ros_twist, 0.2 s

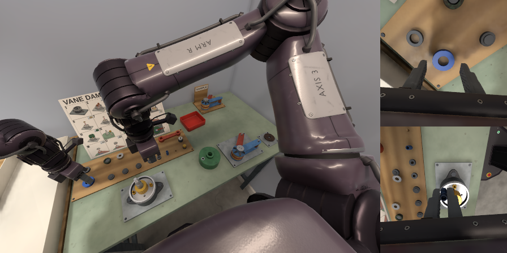R 384 -14 187, 0 0 -100, -100 -9 0, 11. L 503 272 44, 0 -1 -100, -70 -72 0, 57. Base. Camera 128 -34 571, 62 -30 -72, -44 -90 0

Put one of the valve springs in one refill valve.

right_twist: {linear: {x: -0.107, y: 0.119, z: 0.003}, angular: {x: 0.00, y: 0.00, z: 0.00}}
right_gripper: {position: 0.000}
left_twist: {linear: {x: -0.001, y: 0.002, z: 0.000}, angular: {x: 0.00, y: 0.00, z: 0.00}}
left_gripper: {position: 0.057}
cmd_vel: {linear: {x: 0.000, y: 0.000}, angular: {z: 0.00}}
